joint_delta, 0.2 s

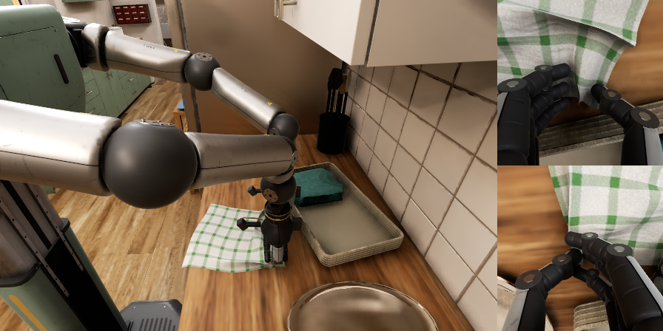R joints 81 11 -111 66 -65 1 58, 585 -79 941, 0 1 -100, 1 100 1, 0, tips 0 -7 144, 23 -7 143, 0 8 149, -23 -5 144. L joints 77 3 -107 48 -69 1 38, 614 63 928, -1 1 -100, 16 99 1, 24, tips 0 22 145, 23 -20 146, 0 -20 146, -23 -19 146. Torso joints 916. Base. Camera 524 -529 1524, 0 84 -55, 100 -3 -4

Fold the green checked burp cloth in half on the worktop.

R500499500498500501499500t500510495i500501501m500484494r500499499 L497496500495502502499492t500495500i500504500m500504500r500504500 B500500500
